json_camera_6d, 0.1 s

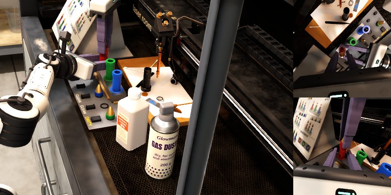R -135 -115 1325, 50 -15 85, 82 38 -42, 42. L -130 -158 1294, -9 82 57, -29 52 -80, 34. Base. Camera 726, 8 -82 -57
{"right": {"position": [-0.135, -0.115, 1.325], "rotation": [0.261, -0.914, -0.311, 0.824, 0.379, -0.422], "gripper": 0.042}, "left": {"position": [-0.130, -0.158, 1.294], "rotation": [0.952, 0.238, -0.195, -0.294, 0.521, -0.802], "gripper": 0.034}, "base": [0.000, 0.000, 0.000]}

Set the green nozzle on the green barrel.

{"right": {"position": [-0.144, -0.112, 1.310], "rotation": [0.261, -0.914, -0.311, 0.824, 0.379, -0.422], "gripper": 0.042}, "left": {"position": [-0.128, -0.173, 1.283], "rotation": [0.952, 0.236, -0.194, -0.292, 0.521, -0.802], "gripper": 0.034}, "base": [0.000, 0.000, 0.000]}
